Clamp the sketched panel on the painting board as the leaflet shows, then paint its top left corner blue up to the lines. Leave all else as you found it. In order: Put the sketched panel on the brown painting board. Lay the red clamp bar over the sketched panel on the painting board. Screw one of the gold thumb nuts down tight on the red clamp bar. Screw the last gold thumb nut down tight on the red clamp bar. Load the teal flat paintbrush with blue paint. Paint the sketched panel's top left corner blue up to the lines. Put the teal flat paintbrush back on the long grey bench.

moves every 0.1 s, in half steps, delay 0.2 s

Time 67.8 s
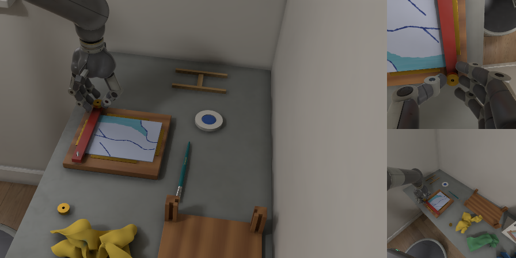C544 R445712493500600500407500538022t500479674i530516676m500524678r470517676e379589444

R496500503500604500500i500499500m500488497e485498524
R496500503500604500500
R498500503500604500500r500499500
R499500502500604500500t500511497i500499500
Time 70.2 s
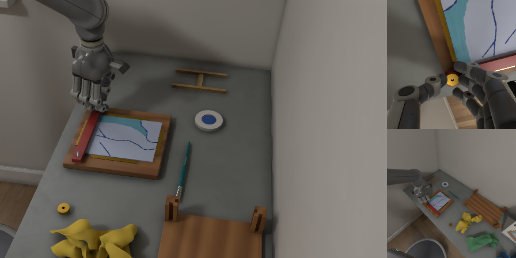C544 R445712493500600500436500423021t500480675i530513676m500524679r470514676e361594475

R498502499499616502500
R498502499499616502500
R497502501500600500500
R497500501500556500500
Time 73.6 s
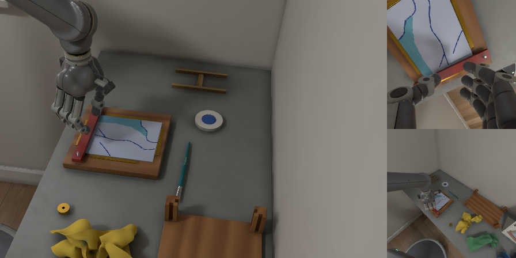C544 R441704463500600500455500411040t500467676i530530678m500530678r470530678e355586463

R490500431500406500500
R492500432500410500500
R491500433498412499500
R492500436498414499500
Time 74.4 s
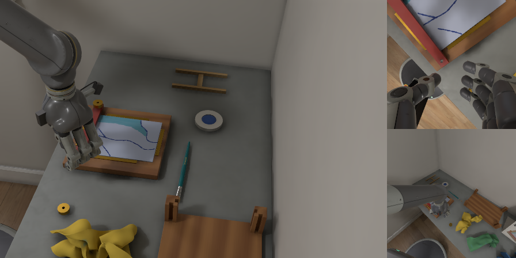C544 R437704434500600500579500439040t500467676i530530678m500530678r470530678e355580439

R493500439500418500500
R493500439497418501500
R492500441498420499500
R493500443500424500500
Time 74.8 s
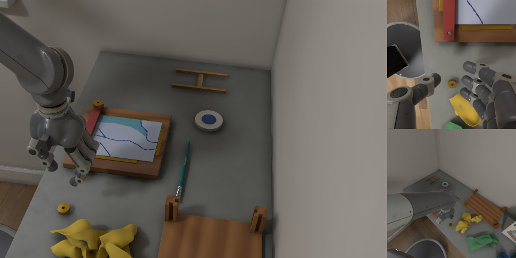C544 R436704420500600500600500497040t500467676i530530678m500530678r470530678e355579434

R493500450499434502500
R495500463499450502500
R499500481500474500500
hold
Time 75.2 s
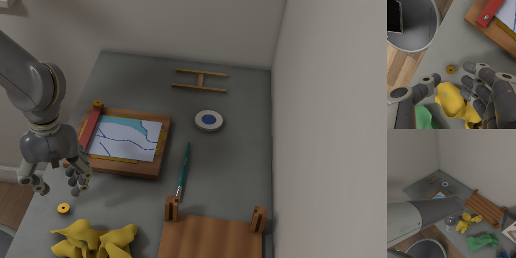C544 R434704410500600501589500545040t500467676i530530678m500530678r470530678e356579431

R500500500
hold
R500508500
R501534503498500499500
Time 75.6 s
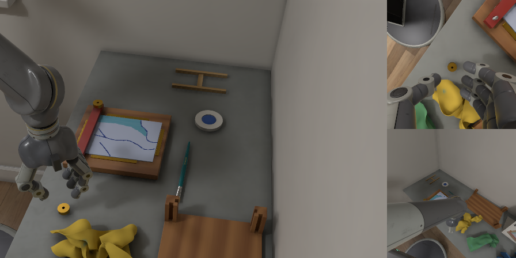C544 R434704409500600501588500548040t500467676i530530678m500530678r470530678e356579431

R501556503
R500560500497500501500
R501552498
R500538500
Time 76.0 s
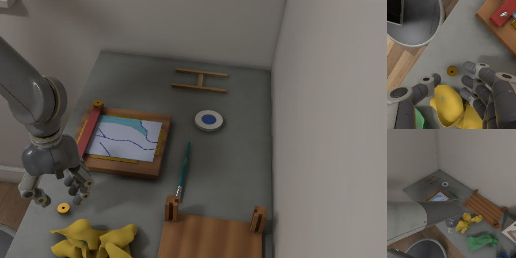C544 R434714409499600499588501548040t500467676i530530678m500530678r470530678e363582435

R499526502
R500518500
R500514500
hold
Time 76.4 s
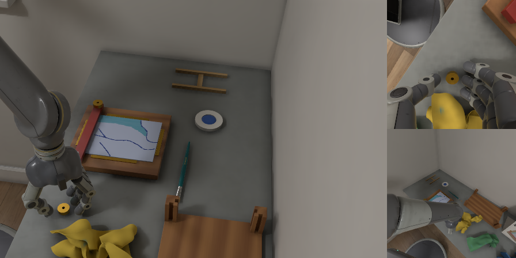C544 R434721409499600499588501548040t500467676i530530678m500530678r470530678e369584436

hold
Rt500501500i500499500m500499500r500499500
Rt500504500i500495500m500495500r500496500
hold
Rt500504500i500495500r500496500
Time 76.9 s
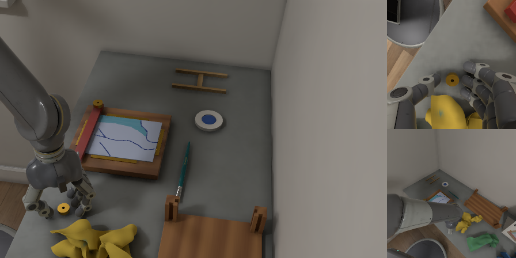C544 R434722409500600499588501548040t500467676i530530678m500530678r470530678e369584436

Rt500504500i500495500m500495500r500496500
Rt500504500i500495500r500496500
Rt500504500i500495500m500496500r500496500
Rt500504500i500495500m500495500r500496500
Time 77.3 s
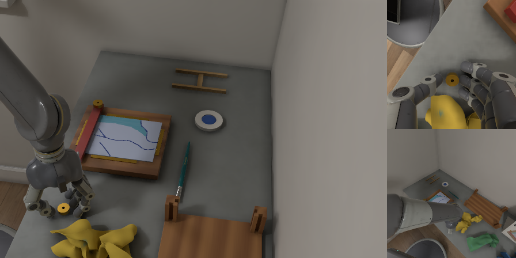C544 R434722409500600499588501548029t500472676i530524678m500524678r470525678e369584436

Rt500504500i500495500m500495500r500496500
Rt500501500i500495500m500501500r500496500
Rt500499500i500495500m500501500r500496500
Ri500495500r500496500
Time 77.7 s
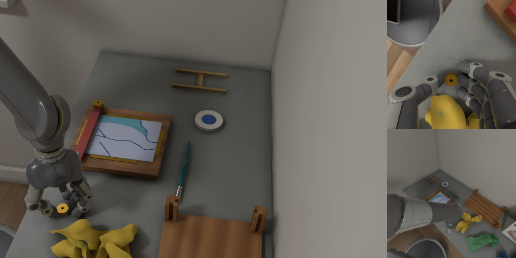C544 R434722409500600499588501548023t500475676i530518678m500521679r470520678e369584436

Ri500495500r500496500
Ri500495500r500496500
Ri500495500r500496500
Ri500495500r500496500
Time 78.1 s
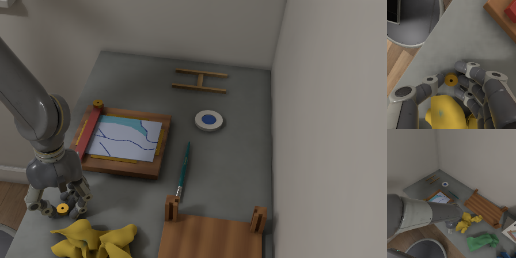C544 R434722409500600499588501548025t500474676i530513678m500523678r470516678e369584436

Rr500496500
Rr500496500
Rr500496500
Rm500499500r500501500
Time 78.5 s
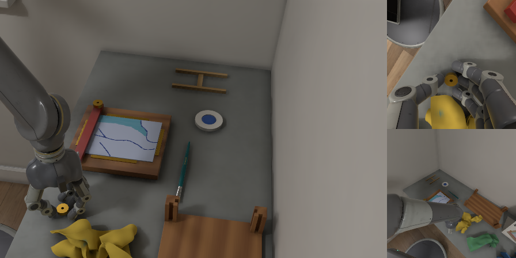C544 R434722409500600499588501548025t500474676i530508678m500523678r470511678e369584436

Rt500504499i500498499m500497499r500500499
Rt500507498i500497499m500496499r500499499
Rt500508498i500496499m500495499r500497499
Ri500497499
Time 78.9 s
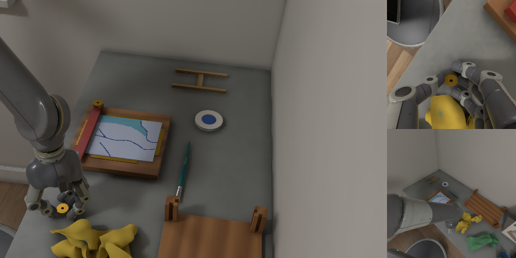C544 R434722409500600499588501548023t500476675i530506678m500522678r470510677e369584436

Rm500494498
Ri500498500m500492498r500498500
Ri500498500
R500498500
R500492500t500505499
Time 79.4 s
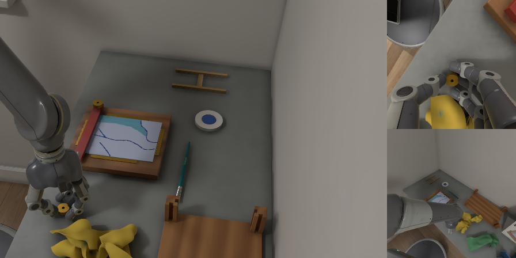C544 R434722409500600499588501548022t500478675i530503677m500523679r470507677e369584436

R500474500r500499500
R500456500500498500500
R502444505500492500500
R502442513500482500500t500506498i500499499m500491497
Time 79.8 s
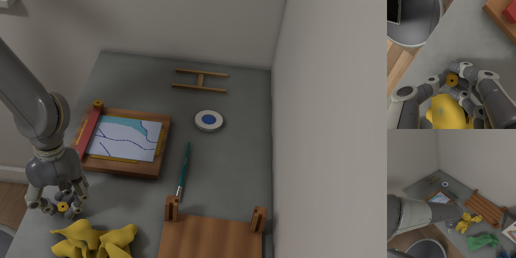C544 R434718409500600499588501548022t500478675i530502677m500523679r470506677e365582435

R502456529500456500500
R505480544502426501500
R508496552501410503500
R507500554499406502500
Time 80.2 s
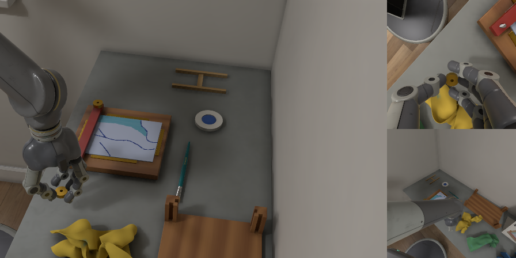C544 R435707414501600499572500569021t500478675i530501676m500523679r470505677e357580432

R506498556500404500500
R505498557502406501500
R506500558502406501500
R507500557502406501500
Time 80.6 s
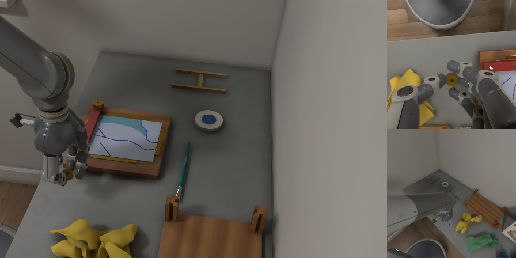C544 R436707426500600499508501600021t500478675i530500676m500523679r470505677e357580433

R506500556500406500500
R506500556500406500500e503502515
R505500549502418501500
R504500539502436501500
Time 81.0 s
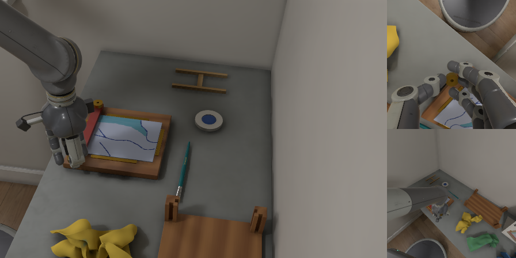C544 R438707439500600499440501580021t500478675i530500676m500523679r470505677e358580435

R502500522503462499500
hold
hold
hold
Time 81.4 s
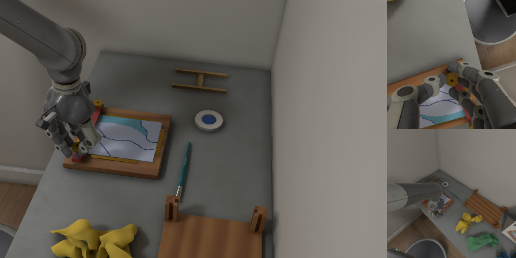C544 R438707446500600500413500550021t500478675i530500676m500523679r470505677e359581436

R501502498
R499506497
R499508497
R500508500
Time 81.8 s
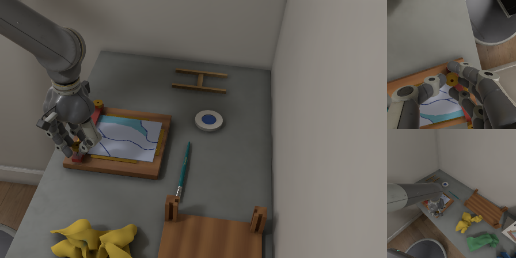C544 R438708446500600500413500550021t500478675i530500676m500523679r470505677e359581436

R500508500
R500510500
R498508499
R498508499
